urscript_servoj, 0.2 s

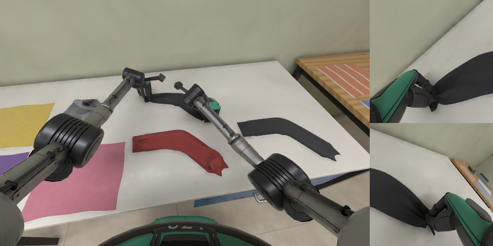R joints 38 1 -39 68 -15 -91 81, 568 -95 816, -1 0 -100, 67 -75 0, 0, tips 14 42 124, 22 47 125, 5 48 125, -12 47 122, -27 49 109. L joints 56 7 -30 35 15 -48 21, 699 185 817, 0 -1 -100, -100 -9 0, 0, tips 15 -40 125, 21 -52 126, 6 -51 125, -13 -47 121, -28 -49 110. Torso joints 311. Base. Head 0 49. Camera 103 0 1359, 61 0 -79, 0 -100 0
servoj([0.6689, 0.0170, -0.6737, 1.1905, -0.2589, -1.5887, 1.4150]) # right
rq_move(255) # right
set_thumb([0.014, 0.042, 0.124]) # right
set_index([0.022, 0.047, 0.125]) # right
set_middle([0.005, 0.048, 0.125]) # right
set_ring([-0.012, 0.047, 0.122]) # right
set_little([-0.027, 0.049, 0.109]) # right
servoj([0.9817, 0.1151, -0.5177, 0.6097, 0.2587, -0.8397, 0.3729]) # left
rq_move(255) # left
set_thumb([0.015, -0.040, 0.125]) # left
set_index([0.021, -0.052, 0.126]) # left
set_middle([0.006, -0.051, 0.125]) # left
set_ring([-0.013, -0.047, 0.121]) # left
set_little([-0.028, -0.049, 0.110]) # left
set_torso([0.311])
set_base([0.000, 0.000, 0.0000])
set_head([0.0010, 0.8500])

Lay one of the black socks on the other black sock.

servoj([0.6727, 0.0160, -0.6726, 1.1898, -0.2580, -1.5917, 1.4125]) # right
set_thumb([0.020, 0.079, 0.102]) # right
set_index([0.018, 0.025, 0.113]) # right
set_middle([0.005, 0.037, 0.119]) # right
set_ring([-0.012, 0.048, 0.122]) # right
servoj([0.9845, 0.1157, -0.5169, 0.6081, 0.2602, -0.8438, 0.3705]) # left
set_thumb([0.021, -0.082, 0.102]) # left
set_index([0.019, -0.029, 0.115]) # left
set_middle([0.005, -0.040, 0.120]) # left
